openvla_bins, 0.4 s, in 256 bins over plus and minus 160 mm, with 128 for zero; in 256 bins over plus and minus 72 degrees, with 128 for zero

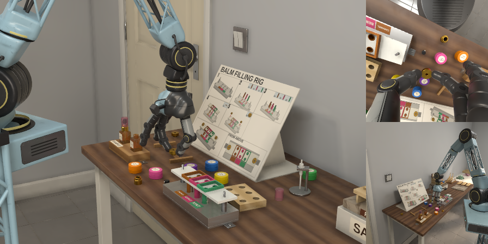R -27 72 1618, -5 94 34, -75 -26 61, 22, tips 0 -25 175, 30 95 176, 0 21 177, -30 96 176. Base. Camera 1452, 0 -96 -30

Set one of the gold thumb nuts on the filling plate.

143 136 75 128 85 115 13 128 128 128 128 128 128 128 128 128 128 128 128 128 128 128
